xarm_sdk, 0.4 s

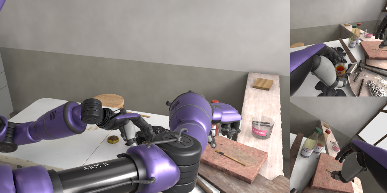R 1030 131 130, 25 5 -97, 95 18 26, 60, tips 26 37 218, 41 123 220, 11 124 219, -17 72 106, -38 70 96. L 747 308 60, 38 -37 -85, -70 -72 0, 95, tips 27 -21 218, 41 -143 220, 11 -143 219, -17 -70 116, -37 -68 104. Camera 220 -827 935, 38 81 -44, 90 -43 -2
right.set_servo_cartesian([1030.0, 131.3, 130.3, 164.9, -0.2, 101.0])
right.set_gripper_position(303)
right.move_thumb(26.2, 37.0, 217.7)
right.move_index(40.9, 122.7, 219.6)
right.move_middle(11.4, 123.5, 219.1)
right.move_ring(-17.1, 72.2, 105.9)
right.move_little(-38.0, 69.6, 95.9)
left.set_servo_cartesian([747.3, 308.1, 60.2, 179.8, -31.9, -44.2])
left.set_gripper_position(482)
left.move_thumb(26.5, -21.3, 217.7)
left.move_index(41.3, -142.6, 219.7)
left.move_middle(10.7, -143.1, 219.3)
left.move_ring(-17.3, -70.2, 115.9)
left.move_little(-37.0, -68.2, 104.0)

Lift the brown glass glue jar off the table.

right.set_servo_cartesian([1026.5, 131.0, 148.8, 165.9, 0.0, 101.4])
right.set_gripper_position(484)
right.move_thumb(25.9, 21.0, 217.8)
right.move_index(41.9, 142.7, 219.6)
right.move_middle(11.4, 142.5, 219.1)
right.move_ring(-17.6, 71.2, 112.9)
right.move_little(-36.5, 68.2, 104.4)
left.set_servo_cartesian([747.1, 308.1, 60.0, 179.9, -32.0, -44.1])
left.set_gripper_position(484)
left.move_thumb(26.6, -21.4, 217.7)
left.move_index(42.0, -142.5, 219.8)
left.move_middle(10.7, -143.2, 219.3)
left.move_ring(-17.4, -70.2, 116.1)
left.move_little(-37.1, -68.2, 103.6)
